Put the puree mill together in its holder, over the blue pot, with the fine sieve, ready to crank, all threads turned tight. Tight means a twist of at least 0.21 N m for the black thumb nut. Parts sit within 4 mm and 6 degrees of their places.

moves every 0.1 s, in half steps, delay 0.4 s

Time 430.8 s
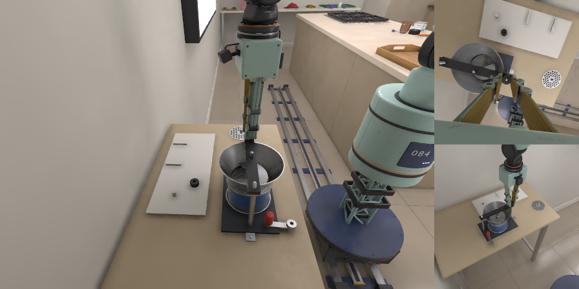C537 R522585382500600500509500600026e601416407

R499500498500578500500
R499500498500578500500
R499500498498580501500
R499500498498580501500
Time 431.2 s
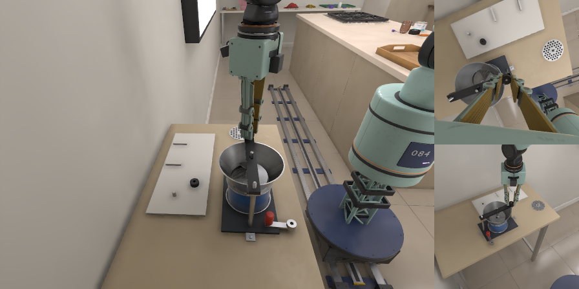C537 R522585382499600500566501576026e601416407

R499500498497580499500
R499500498498580501500
R499500498498580501500
R499500498500578500500
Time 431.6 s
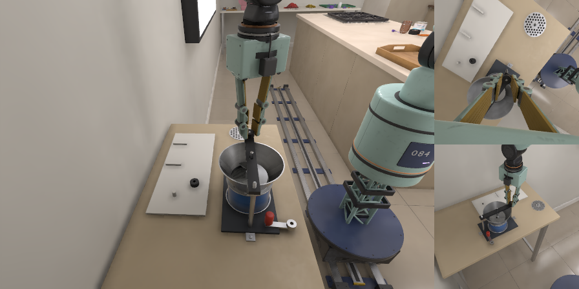C537 R522585382499600500595501531026e602416407

R499500498498578501500
R499500498498580501500
R499500498498580501500
R499500498498580501500
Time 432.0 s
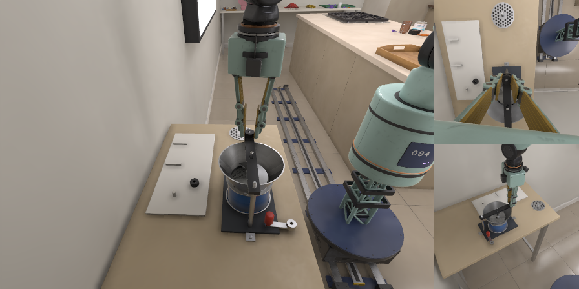C537 R522585382499600500595501470026e601416407

R499500498498580501500
R499500498498580501500
R499500498499578498500
R499500498497578499500
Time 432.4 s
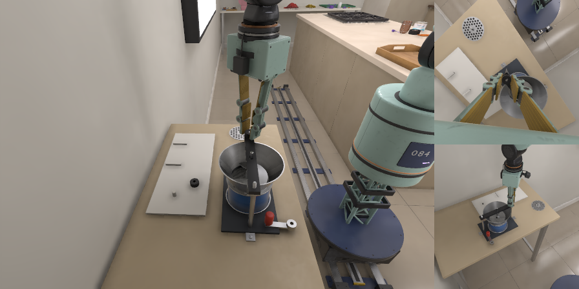C537 R522585382499600500554500416026e602416407

R499500498498580501500
R499500498498580501500
R497500499497580499500
R497500499497580499500
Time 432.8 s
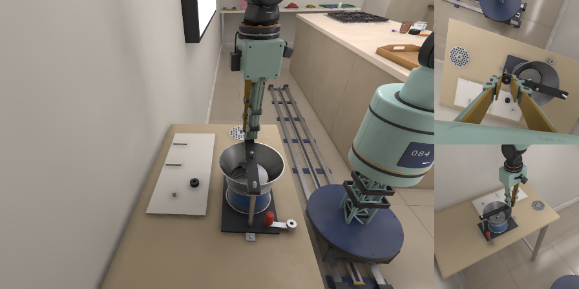C537 R522585382499600500503500400026e601416407

R499500498498580501500
R499500498498580501500
R500500500498578501500
R500500500498578501500
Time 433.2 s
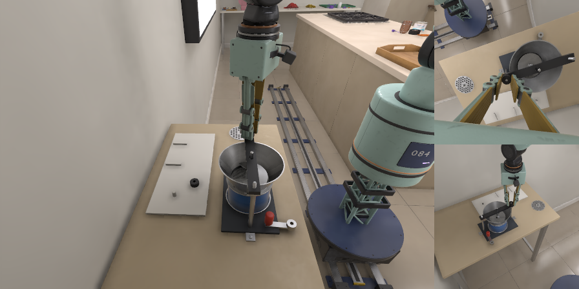C537 R522585382500600500438500422026e601416407

R500500500498580501500
R500500500498580501500
R500500500498580501500
R500500500500580500500
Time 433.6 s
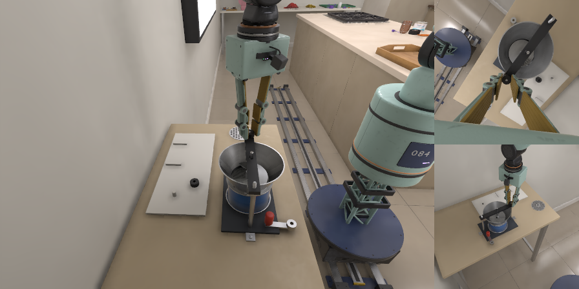C537 R522585382500600500406500465026e601416407

R500500500500580500500
R500500500500580500500
R500500500498578501500
R500500500498568501510
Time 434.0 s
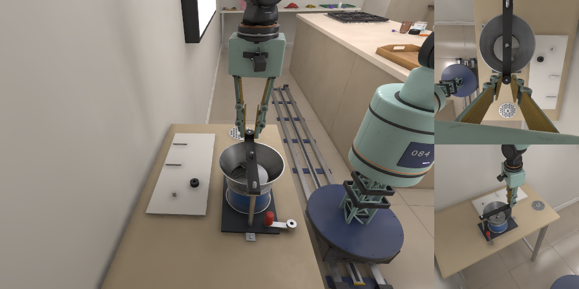C537 R522585382500600500406500534026e601416407

R500500500500538500508
hold
R500500500500500500500
R500500500500490500500
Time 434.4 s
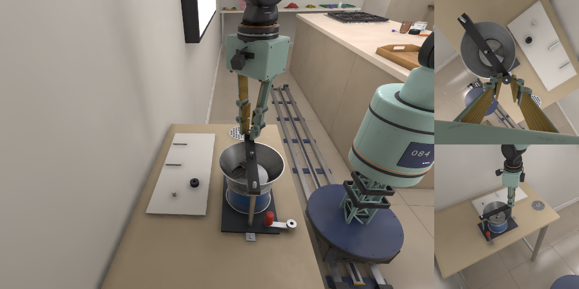C537 R522585382499600500437500577026e601416407

R500500500500458500500
R500500500500430500500
R500500500500420500500
R500500500500420500500
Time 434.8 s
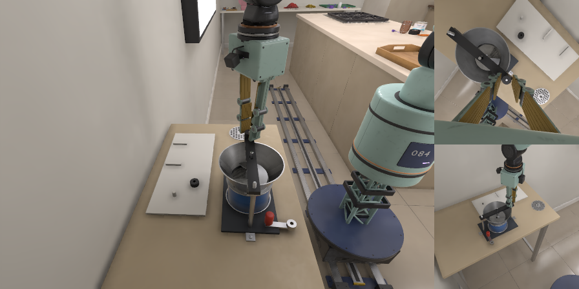C537 R522585382499600500450500587034e601416407

R500500500500420500500
R500500500501420502500
R500500500501422502500
R500500500500422500500
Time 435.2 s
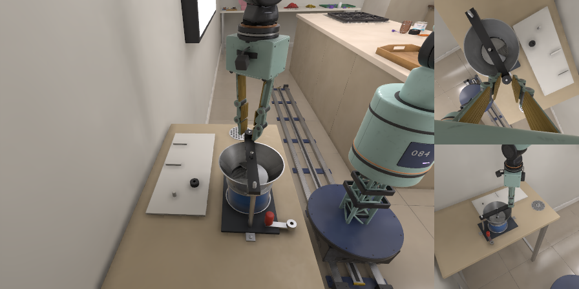C537 R522585382499600500418500557034e601416407

R500500500502420499500
R500500500502420499500
R500500500500420500500
R500500500500420500500
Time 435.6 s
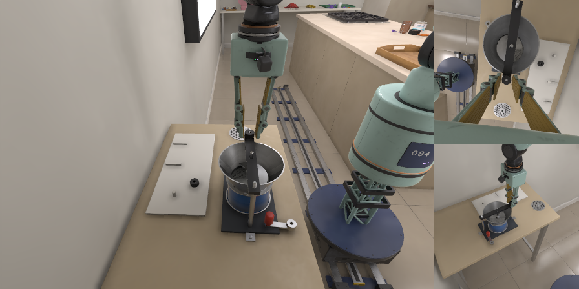C537 R522585382499600500400499499034e602416407

R500500500500420500500
R500500500500422500500
R500500500501422502500
R500500500501420502500
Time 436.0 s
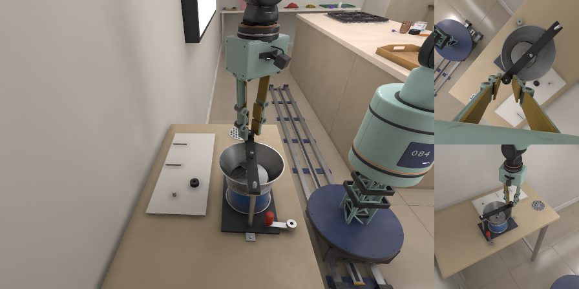C537 R522585382500600500420499441034e601416407

R500500500500420500500
R498500501500422500500
R500500500500422500500
R500500500502420499500
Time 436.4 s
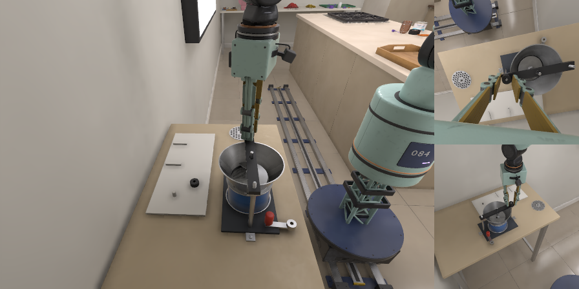C537 R522585382499600500469499405034e601416407

R500502500503420501500
R500500500501420502500
R500500500500420500500
R500500500500422500500
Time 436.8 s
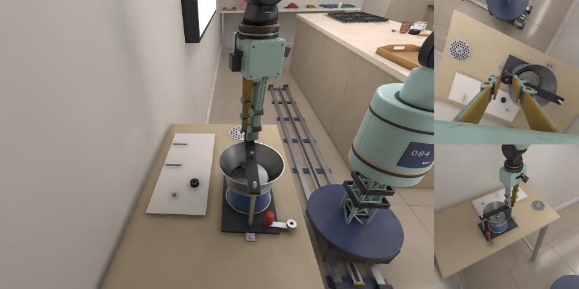C537 R522585382499600499537500407034e601416407

R500500500500422500500
R500498500500420500500
R500500500500420500500
R500502500501422502500
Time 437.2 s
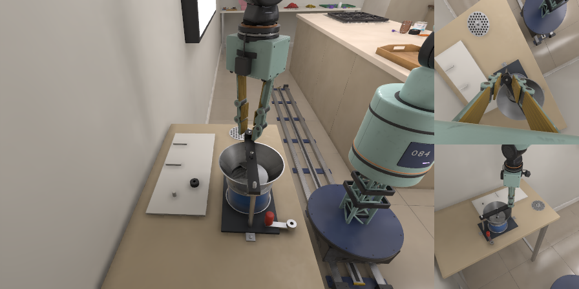C537 R522585382499600500584500446034e601416407

R500500500501422502500
R500500500500420500500
R500500500500420500500
R500500500500420500500
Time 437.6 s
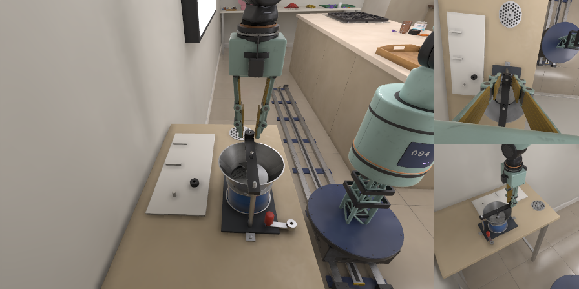C537 R522585382500600499600500498034e601416407

R500500500502420499500
R500500500501422502500
R500500500501422502500
R500500500500420500500
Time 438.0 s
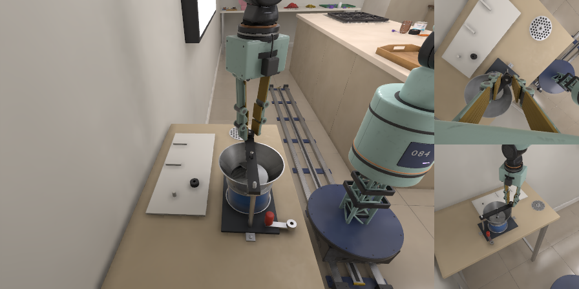C537 R522585382499600499578501562034e601416407

R500500500500420500500
R500500500500436500500
R500498500500468500500
hold
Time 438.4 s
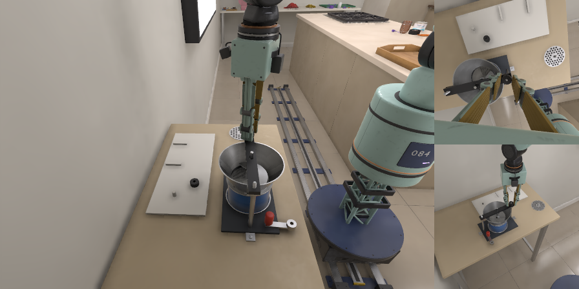C537 R522585382499600500527500596034e601416407

hold
R502500499500502500480
hold
R500500500
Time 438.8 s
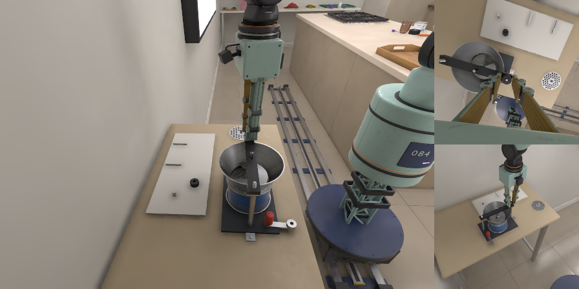C537 R522585382499600500490500599034e601416407

hold
hold
hold
hold
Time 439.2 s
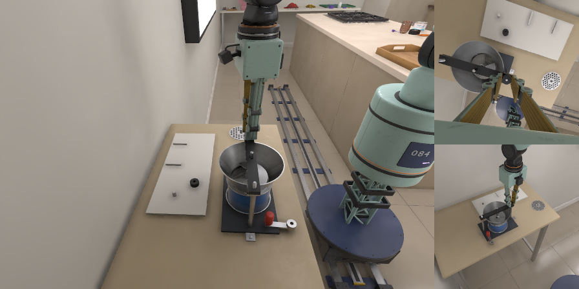C537 R522585382499600500490500600027e601416407

hold
R500500500500534500500
R500500500500570500500
R500500500500580500500
R499500498500578500500
R499500498500580500500
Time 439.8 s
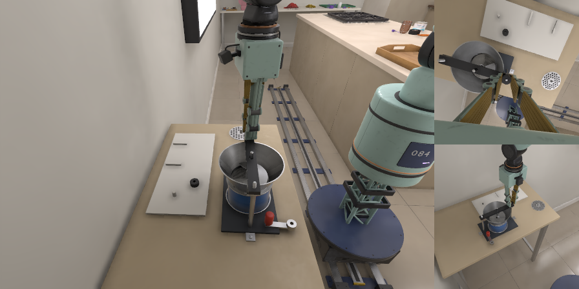C537 R522585382499600500491500600026e601416407

R499500498500580500500
R499500498500578500500
R499500498497580499500
R499500498497580499500
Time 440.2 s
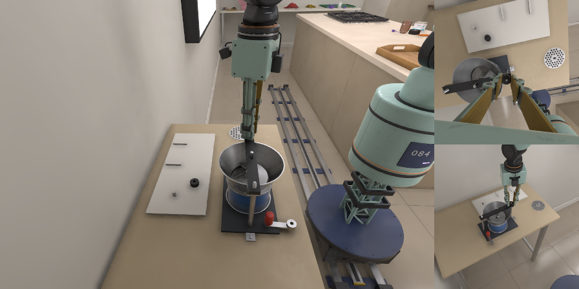C537 R522585382499600500546500589026e601416407

R499500498500580500500
R499500498500580500500
R499500498498578501500
R499500498497578499500
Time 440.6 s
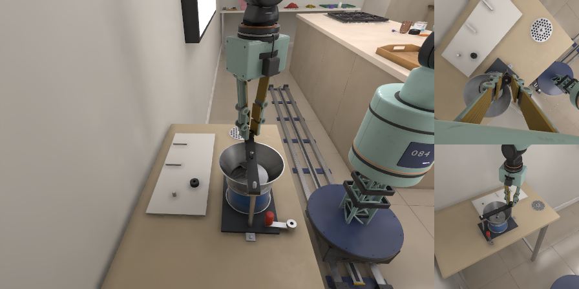C537 R522585382499600500589501545026e601416407

R499500498498580501500
R499500498500580500500
R499500498500580500500
R499500498498580501500
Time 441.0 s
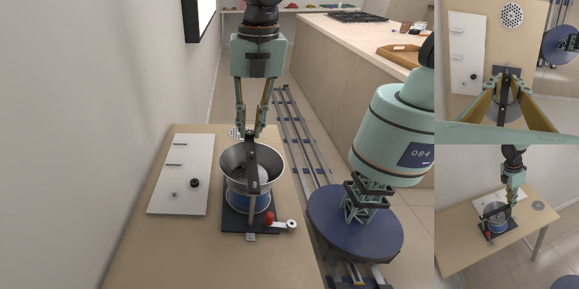C537 R522585382499600500598501478026e601416407

R499500498498580501500
R499500498498580501500
R499500498497578499500
R499500498497578499500
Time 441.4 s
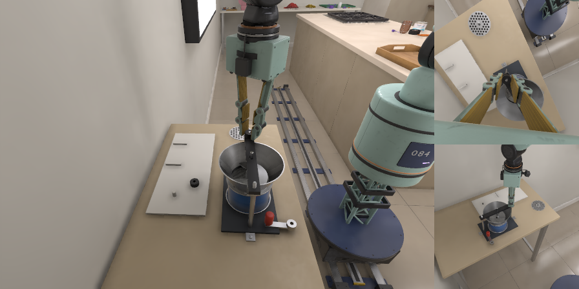C537 R522585382500600500566501425026e601416407

R499500498498580501500
R499500498498580501500
R497500499497580499500
R497500499497580499500
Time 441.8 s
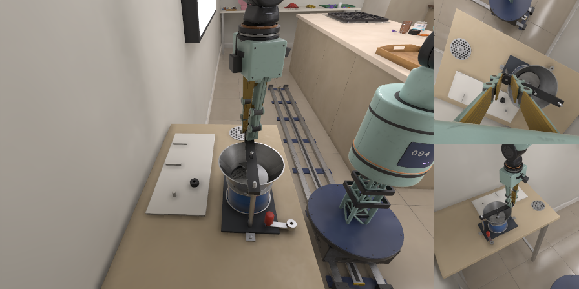C537 R522585382499600500518500402026e601416407

R497500499498580501500
R499500498498580501500
R499500498498578501500
R500500500498578501500
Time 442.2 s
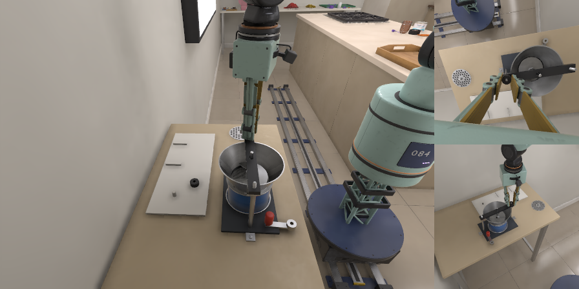C537 R522585382500600500451500413026e601416407

R500500500498580501500
R500500500498580501500
R500500500498580501500
R500500500498580501500
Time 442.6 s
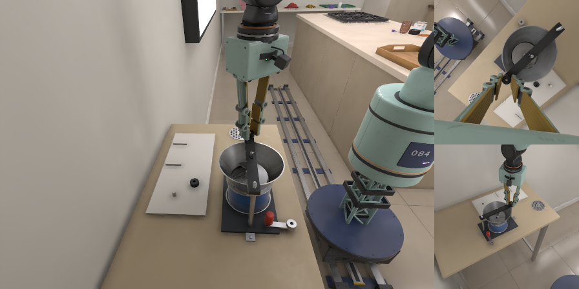C537 R522585382500600500413500451026e601416407

R500500500498580501500
R500500500498580501500
R500500500500580500500
R500500500500578500500
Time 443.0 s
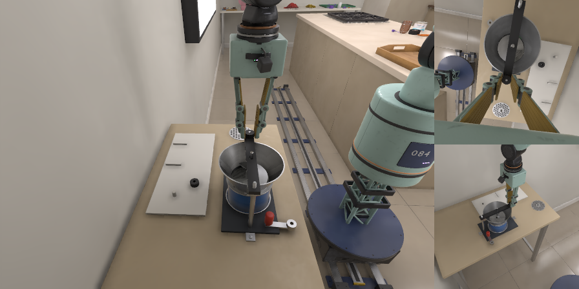C537 R522585382500600500402500518026e601416407

R500500500500568500510
R500500500500538500507
R500500500500512500500
hold
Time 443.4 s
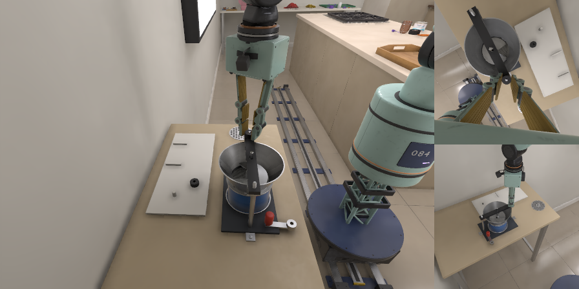C537 R522585382500600500431500572026e601416407

R500500500500488500500
R500500500500458500500
R500500500500432500500
R500500500500422500500
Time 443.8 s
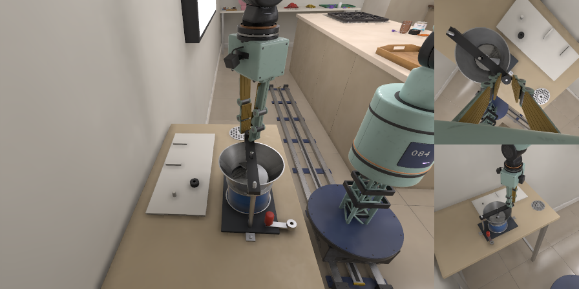C537 R522585382500600500451500587034e601416407

R500500500501420502500
R500500500501420502500
R500500500500422500500
R500500500500422500500
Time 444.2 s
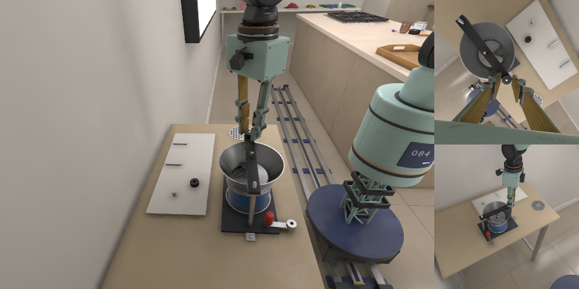C537 R522585382500600500423500564034e601416407

R500500500500422500500
R500500500500420500500
R500502500502420499500
R500500500502422499500
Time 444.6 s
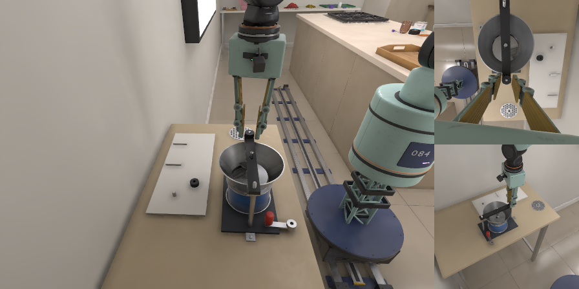C537 R522585382499600500401499515034e601416407

R500500500501422502500
R500500500500422500500
R500500500500446500500
R500500500500478500500
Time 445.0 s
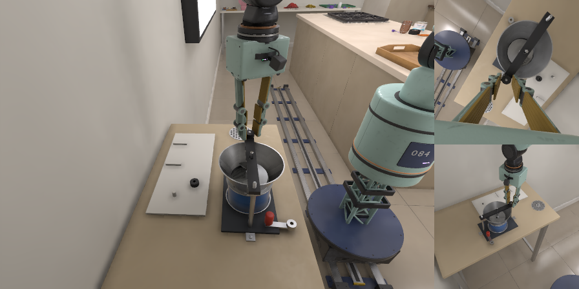C537 R522586382500600500414500448034e601416407

hold
R500500500500502500480
hold
hold
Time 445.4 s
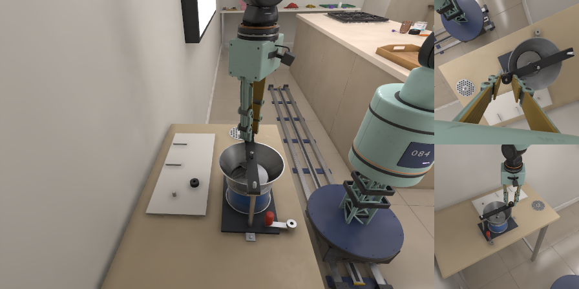C537 R522586382499600500446500416034e601416407

hold
hold
R499500498500524500500
R499500498500558500500
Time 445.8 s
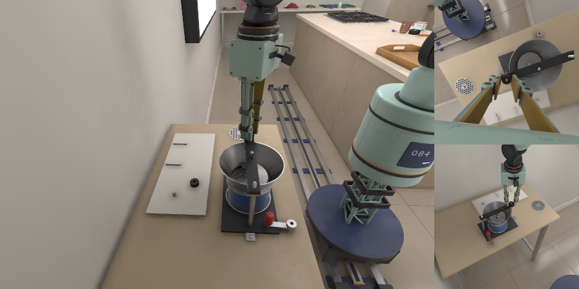C537 R522586382500600500448500415027e601416407

R499500498500576500500
R499500498500580500500
R499500498498580501500
R500500500498580501500
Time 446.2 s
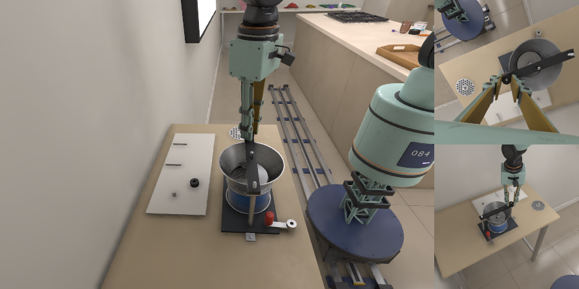C537 R522586382500600500436500423026e601416407

R500500500498580501500
R499500498498580501500
R499500498498580501500
R499500498498578501500
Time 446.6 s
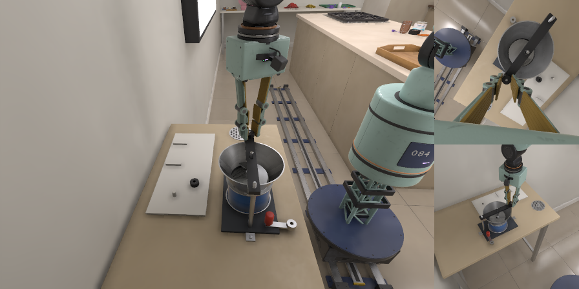C537 R522586382500600500404500474026e601416407

R500500500498578501500
R500500500498580501500
R499500498498580501500
R499500498500562500500
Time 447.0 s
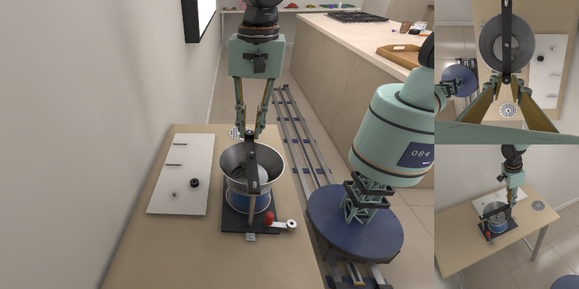C537 R522586382500600500406500534026e601416407

R499500498500536500500
R499500498500516500500
hold
hold
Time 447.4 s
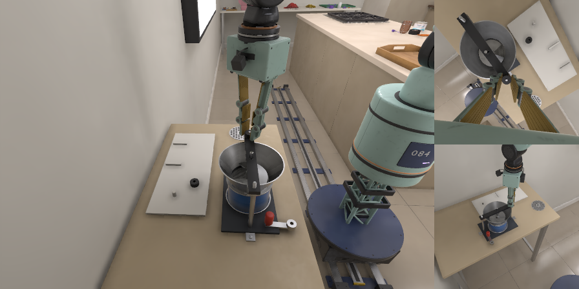C537 R522586382499600500442499581026e601416407

R500500500498500501519
hold
hold
hold
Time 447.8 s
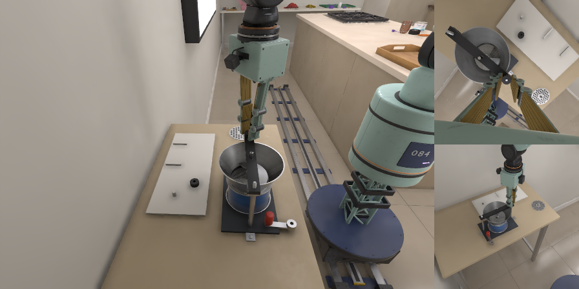C537 R522586382499600500451499587026e601416407

R500500500
hold
R500496500
R500482500
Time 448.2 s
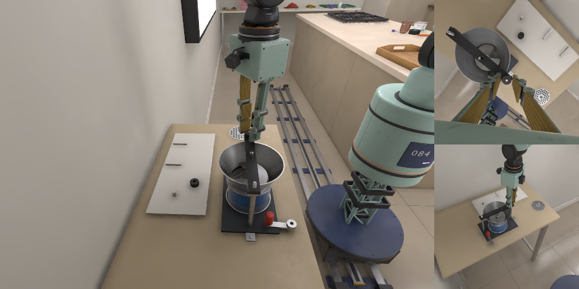C537 R522586382499600500451500587046e601416407

R494468499496498501496
R483456497485494503500
R466458496474490508500
R442478493468488509500
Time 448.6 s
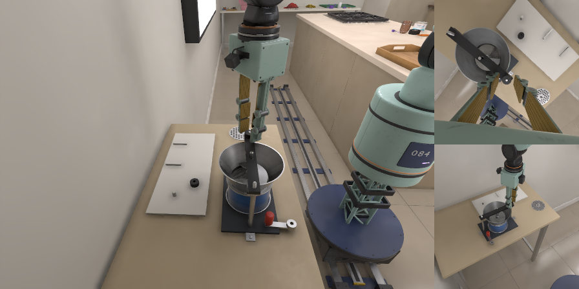C537 R522584382499600500451500587045e602416407

R424500491466488513500
R416518489467488515500
R421526490470486520500
R420536488472488523500
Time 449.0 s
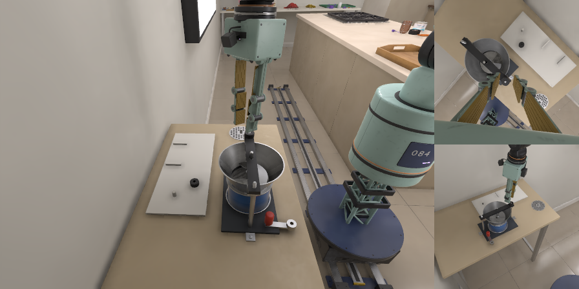C537 R517576381495599487446509584042e605413412

R427542491476488526500
R437552492482490527500
R450564490485492524500
R461572492489492524500
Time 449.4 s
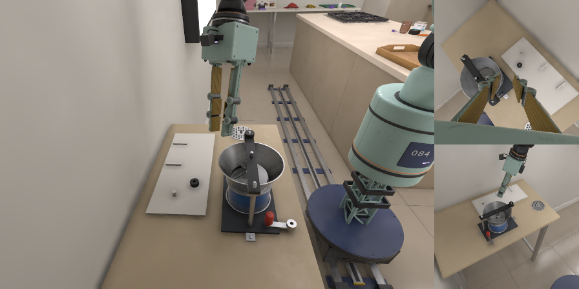C537 R500581378488593465436519574042e595418420

R473578496497492524500
R485578496500492522500
R492576496503494519500
R493568497507496517500
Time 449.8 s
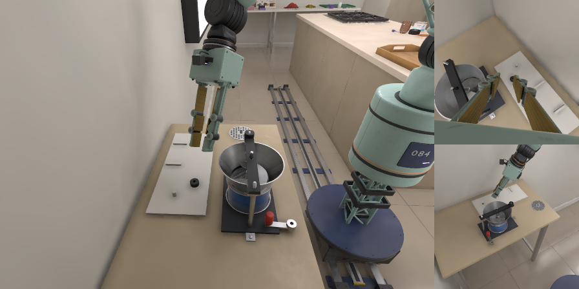C537 R487593376477585453427517566042e582428423

R499552498506496513500
R500532500504498507500
R500516500502500503500
R501506497502500503500
